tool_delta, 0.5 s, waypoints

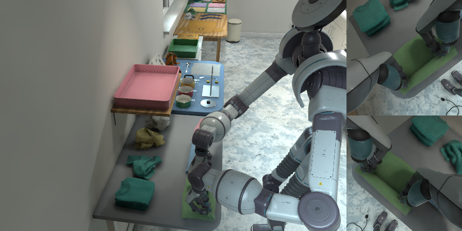R 158 1111 1051, 56 83 -7, -83 55 -7, 0, tips 21 48 154, 30 60 154, 5 63 155. L 141 1112 892, 56 82 -7, 78 -56 -27, 0, tips 20 -50 154, 30 -61 155, 6 -64 155. Base. Camera 1892, -1 56 83, 100 1 0

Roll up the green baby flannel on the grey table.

R500504500480496500500t501512496i499494498m501495498 L499496500520496500500t503487496i499506498m500503499 B500500500
